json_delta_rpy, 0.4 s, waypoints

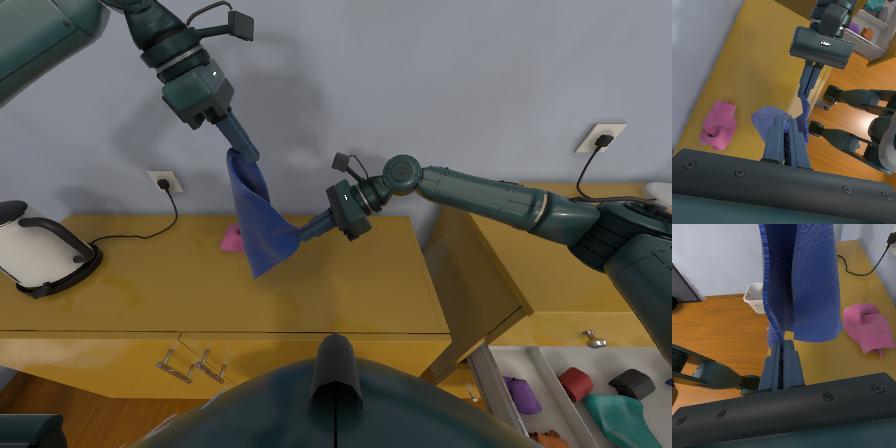R 423 59 483, -17 84 -51, 97 22 4, 3. L 452 138 635, 8 -36 -93, -98 -22 0, 4. Base. Head 0 43. Camera 112 0 798, 73 0 -68, 0 -100 0

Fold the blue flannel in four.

{"right": {"position": {"x": 0.2, "y": -18.8, "z": 2.8}, "rotation": {"roll": -3.9, "pitch": -1.4, "yaw": -1.8}, "grip": 0.00}, "left": {"position": {"x": -2.2, "y": -1.1, "z": -4.8}, "rotation": {"roll": 0.4, "pitch": 3.2, "yaw": 15.1}, "grip": 0.00}, "base": {"forward": 0.1, "left": 0.0, "turn_left": 0.0}, "head": {"pan": 0.1, "tilt": 0.0}}
